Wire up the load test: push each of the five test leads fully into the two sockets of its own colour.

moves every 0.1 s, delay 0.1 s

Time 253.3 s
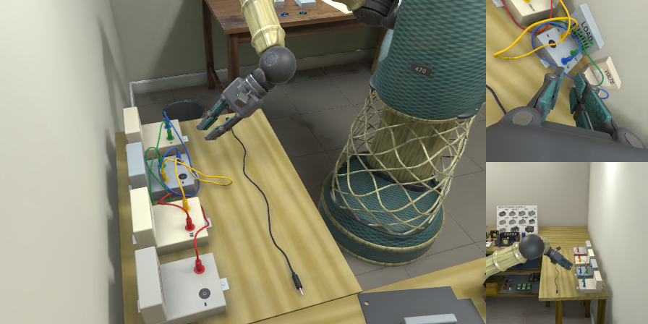C543 R478646438429568480437452561022e495550553

R512501535521481481500
R513501535522478479500e501500539
R513503536520476478500e499507538
R513504535517475477500e495515536
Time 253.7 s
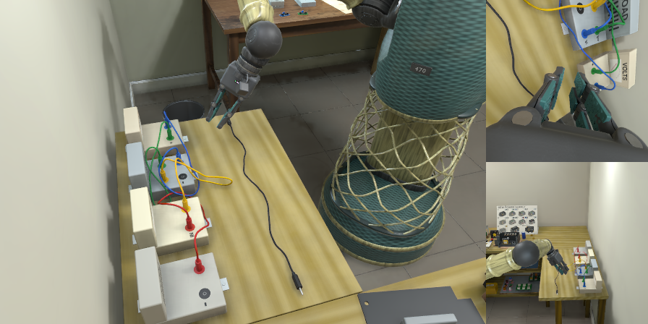C543 R483647453454588487413459526022e495550571

R512507536515474476500e495518533
R512509536512474476500e495521530
R511513531508481482500e494523525
R509517525504489490500
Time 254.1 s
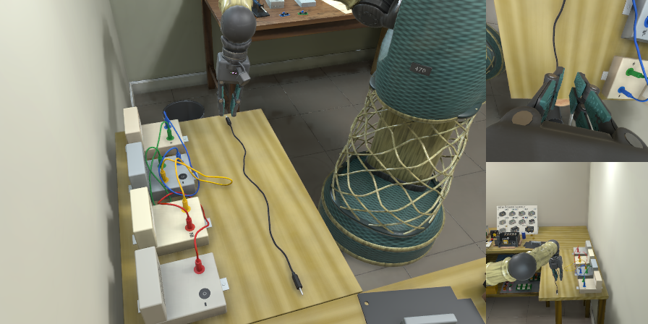C543 R489650469491600497402490483022e493558586

R506516515
R503511506501499499500
R501505501
hold
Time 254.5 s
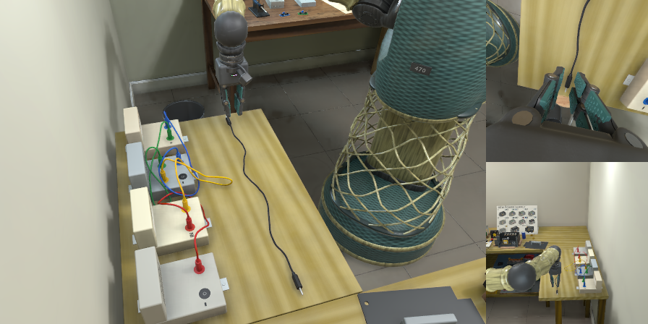C543 R491657477500600500404500473022e491564592

hold
R497509498500499500500
R494518497500498500500
R494523498
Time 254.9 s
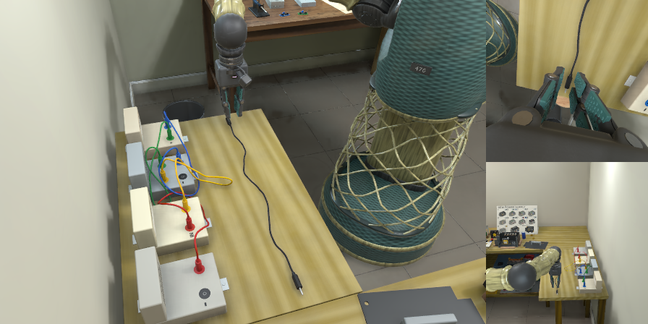C543 R491658476500600500404500472022e491564591

R497522499500499500500
R499517500
R500511500
R501505500
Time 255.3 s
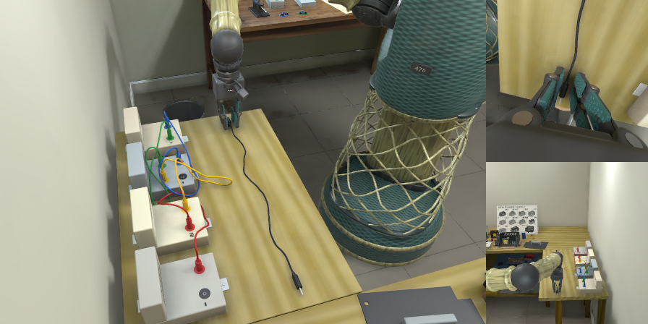C543 R489668476500600500404500471022e490567588

R501501500
hold
hold
R501500500500500500478
hold
